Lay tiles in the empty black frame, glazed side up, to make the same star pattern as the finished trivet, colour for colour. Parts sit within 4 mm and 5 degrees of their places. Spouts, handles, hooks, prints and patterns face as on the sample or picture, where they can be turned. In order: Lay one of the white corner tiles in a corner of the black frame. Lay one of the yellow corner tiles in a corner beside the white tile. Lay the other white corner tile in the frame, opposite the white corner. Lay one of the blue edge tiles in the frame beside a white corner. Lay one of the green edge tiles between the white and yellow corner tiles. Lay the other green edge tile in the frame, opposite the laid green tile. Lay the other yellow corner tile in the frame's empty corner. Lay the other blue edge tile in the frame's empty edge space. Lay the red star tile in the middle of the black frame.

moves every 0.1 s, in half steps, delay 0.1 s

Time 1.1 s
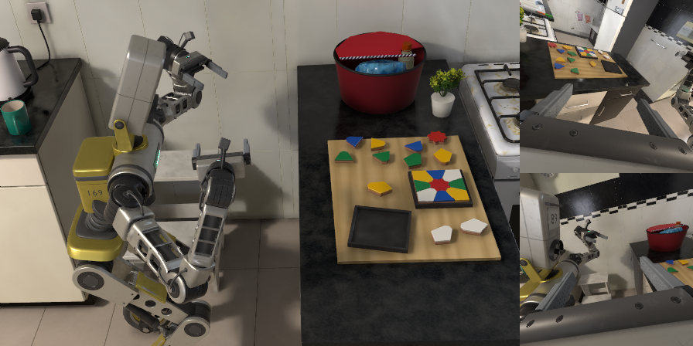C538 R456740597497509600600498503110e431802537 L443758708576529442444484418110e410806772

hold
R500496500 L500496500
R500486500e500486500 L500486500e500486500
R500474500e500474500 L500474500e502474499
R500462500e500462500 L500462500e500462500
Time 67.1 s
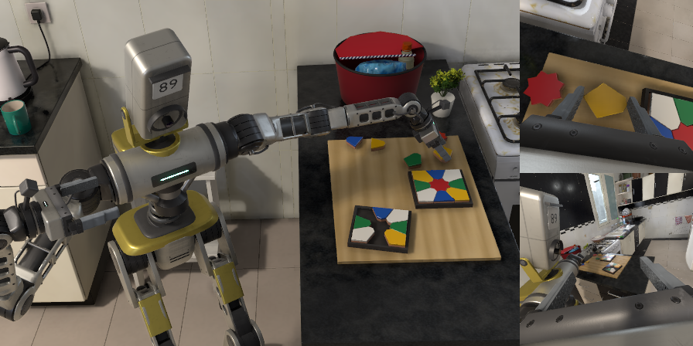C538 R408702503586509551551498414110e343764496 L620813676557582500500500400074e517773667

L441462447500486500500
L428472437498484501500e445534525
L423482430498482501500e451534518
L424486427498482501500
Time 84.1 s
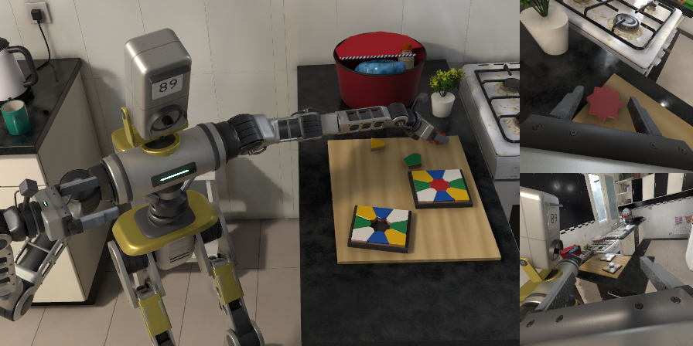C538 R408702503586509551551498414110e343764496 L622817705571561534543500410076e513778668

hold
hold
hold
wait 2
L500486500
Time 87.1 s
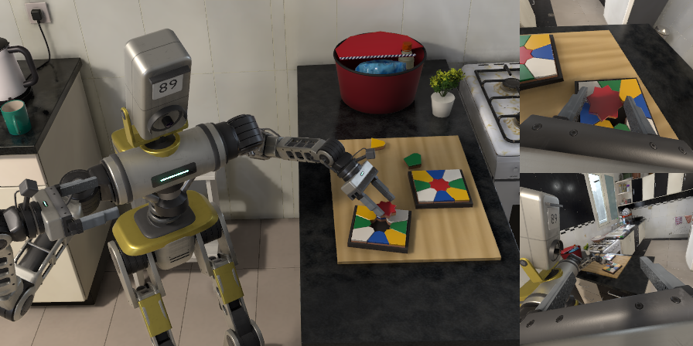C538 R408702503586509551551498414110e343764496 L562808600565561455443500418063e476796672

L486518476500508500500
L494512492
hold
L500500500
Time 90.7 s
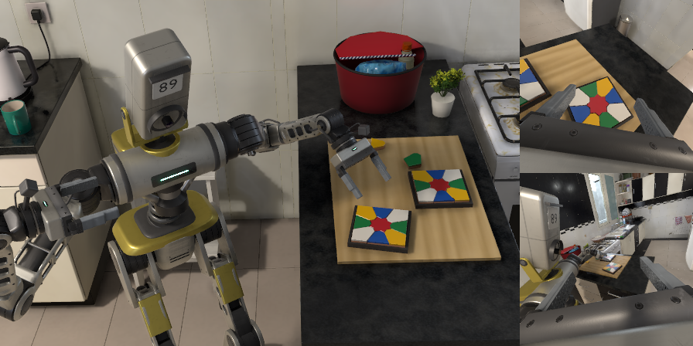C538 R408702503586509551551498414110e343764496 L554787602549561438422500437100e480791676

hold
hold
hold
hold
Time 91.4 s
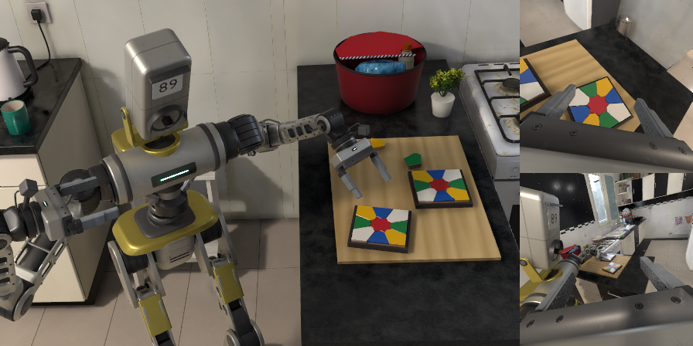C538 R408702503586509551551498414110e343764496 L554787602550561439422500437100e480791676

done
